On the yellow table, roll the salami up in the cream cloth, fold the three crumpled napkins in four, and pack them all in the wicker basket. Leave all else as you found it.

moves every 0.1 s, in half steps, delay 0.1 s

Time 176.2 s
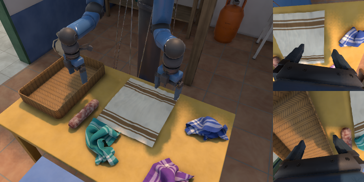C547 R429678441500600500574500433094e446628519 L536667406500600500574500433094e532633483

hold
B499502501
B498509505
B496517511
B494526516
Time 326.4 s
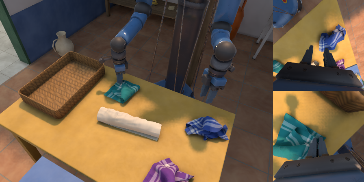C547 R479701459499600496476503597015e511632534 L579671400491598485529488405037e608632483

hold
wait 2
R499486502
R499472504500500500504
R498470506
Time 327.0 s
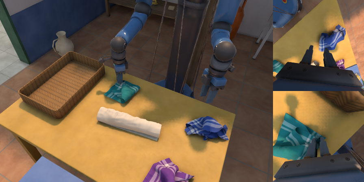C547 R479699459499600496476503597015e512632534 L579671400491598485529488405037e608632483

R499472504500504500506
R499476498502514501500
R498482491502524499500
R496486482502528499500
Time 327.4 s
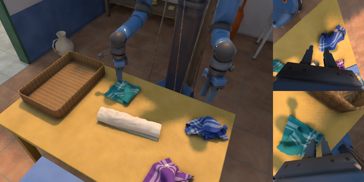C547 R479693459499600497484503599021e511632533 L579671400491598485529488405037e608632483

R494488478502528501503
R492488475500528500500
R493490473501528498500
R493492473502528499500
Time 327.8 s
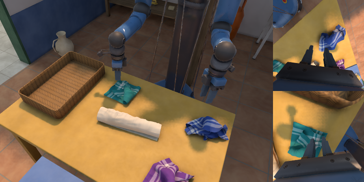C547 R477690454499600498506502600024e509631528 L579671400491598485529488405037e608632483

R492492475502528499504
R494492478502528499500
R496494484501526498500
R498498491500516500500
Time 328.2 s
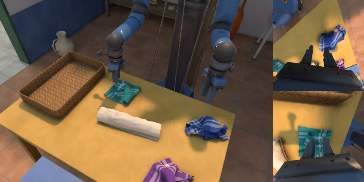C547 R476689448500600500527500596028e507629522 L579671400491598485529488405037e608632483

hold
R500498500
hold
hold
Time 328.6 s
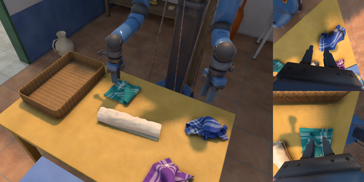C547 R476689448500600500531500595028e507629522 L579671400491598485529488405037e608632483

hold
L492502492504486501500
L484506483506470500500
L478510475508466500500
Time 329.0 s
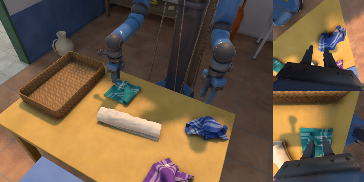C547 R476689448499600500531500595028e507629522 L578672399493599486539490408037e607632480

L474512472508466500500
L471512470506466500500
L469512467506466500500
L468514465508466500500
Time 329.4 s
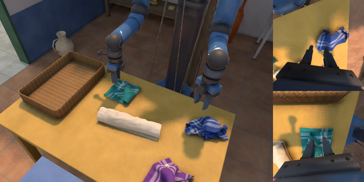C547 R476689448500600500531500595028e507629522 L571675392496599491562495421037e602629471

L467516467508466500500
L471520468506466500500
L473524468506466500497
L473530468506466500500
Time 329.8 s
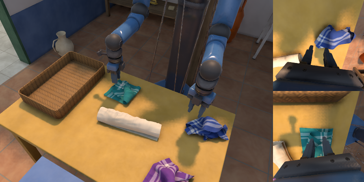C547 R476689448500600500531500595028e507629522 L565680384498600496580499440037e597625460

L473538468504466499500
L479538472504468499500
L483532477504470499500
L491518487502480501500
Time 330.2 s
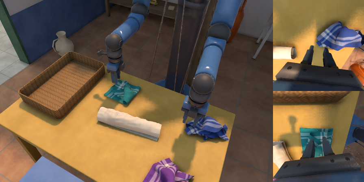C547 R476689448500600500531500595028e507629522 L560688378500600500593500462034e592619450

hold
hold
hold
hold
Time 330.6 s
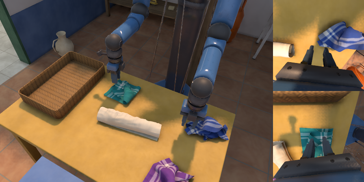C547 R476689448500600500531500595028e507629522 L559688378500600500594500465034e592619450

hold
L502510499500504500497
L504522499501508498500
L507530498500510500500
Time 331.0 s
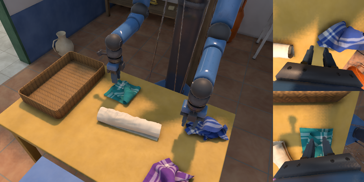C547 R476689448500600500531500595028e507629522 L560691377500600500593500462031e592619449

L509534498500510500500
L509536498500508500500
L507534498498508499496
L507528498498510499500
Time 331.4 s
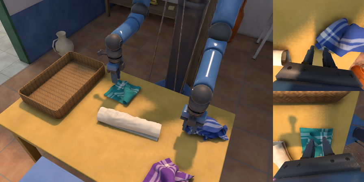C547 R476689448500600500531500595028e507629522 L562699377500600500590500456027e591617447

L506522500500510500500
L504512499
hold
hold
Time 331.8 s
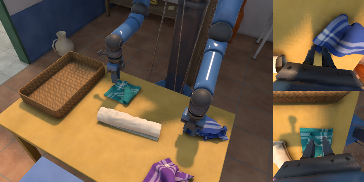C547 R476689448500600500531500595028e507629522 L563702377500600500588500452027e591617446

hold
L499500502
L499504502
L500506500
L500506500
L500504500
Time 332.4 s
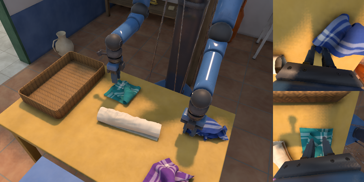C547 R476689448500600500531500595028e507629522 L562703377500600500588500452027e591616446

L500504500
L500506500500500500493
hold
hold
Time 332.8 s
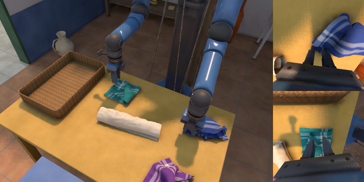C547 R476688448500600500531500595028e507629522 L562703377501600500588500452027e591616445

L500506500500500500504
hold
R500500500
L500506500499500502495
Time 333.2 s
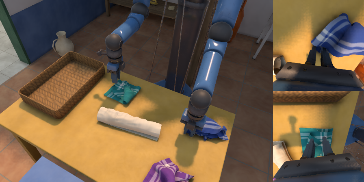C547 R476689448500600500531500595028e507629522 L563703377501600500588499452020e591616445

hold
L502506501500500500494
hold
hold
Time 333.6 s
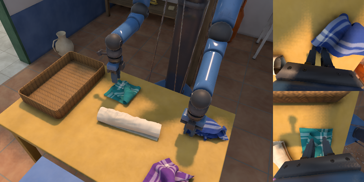C547 R476689448500600500531500595028e507629522 L563703376501600500588499452015e591616445

hold
L500506500501500502492
L502506499501500502492
L502506501500500500495
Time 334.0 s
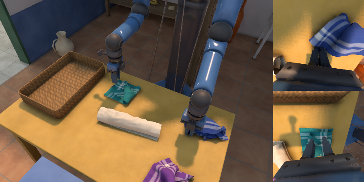C547 R476689448500600500531500595028e507629522 L563703376500600500588500452005e591616445

L502506501
hold
hold
hold
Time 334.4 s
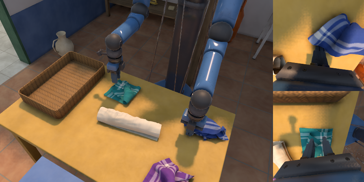C547 R476689448500600500531500595028e507629522 L563703376501600500588499452002e591616445

L502508501
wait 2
R507492498495506495500 L499492502495500503500
R515486498490510489503 L495474505492500506500
R518480503490510489500 L492456506490500508500
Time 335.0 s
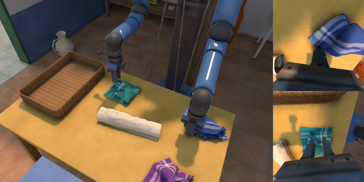C547 R477687448503600496535502594028e507630523 L562701376499600497588500452002e593619449

R522474504490510489505 L492444508490500508500
R524474502489510489500 L492440508490500506500
R524476502489510489506 L490442508490500506500
R523478500489510489500 L492448506490500506500
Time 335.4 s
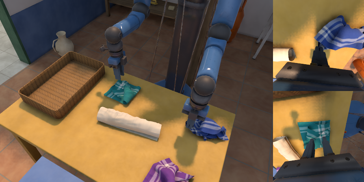C547 R482681448511599488542507590034e509631528 L560688378493599489588500452002e596624458

R523480498487510486500 L495450505488500507500
R525480498487512486500 L494450507488500507500
R527480501487512486500 L496450507488500505500
R527480501487512486500 L498448508490500506500
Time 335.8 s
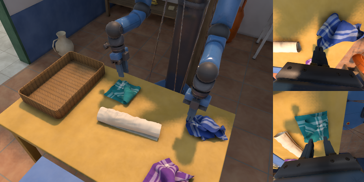C547 R488677448519595477551510585034e511632533 L559677379489597480588500452002e598627464

R527480501487512486504 L498448508490500508500
R525480500487512486500 L498450508488500507500
R527480499487512486505 L497450510488500505500
R527480499487512486500 L497450510488500505500
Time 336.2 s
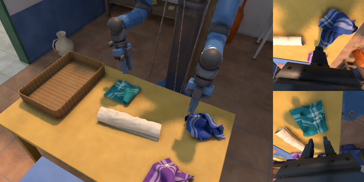C547 R494673448526590465560513579039e513633539 L559665381484594471588500452002e600629469

R527482499487512486500 L497450510488500507500
R527484499487512486500 L497450510490500508500
R527484499485512486500 L496450509490500506500
R529484499485512486500 L496448509488500505500
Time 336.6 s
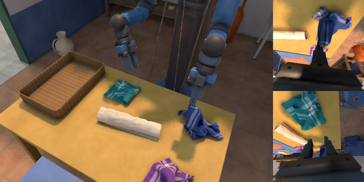C547 R500669448532583454569514571039e517633545 L558654383479591463588500452002e601630473

R527484499487512486503 L497450512488500507500
R528486497487510486500 L497450512488500507500
R530488497487510486500 L495448511488500505500
R532488498487512488500 L493446513490500506500
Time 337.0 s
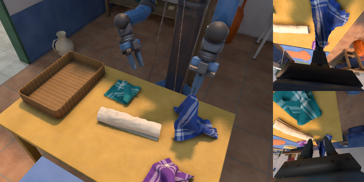C547 R506666447535574443576513564042e520633552 L557642386475586455588500452002e602631476

R532488496489512489500 L492446514490500508500
R534490497489510487500 L492444516488500507500
R536490495487510486500 L491442518488500507500
R538490496487510488500 L491440518488500505500
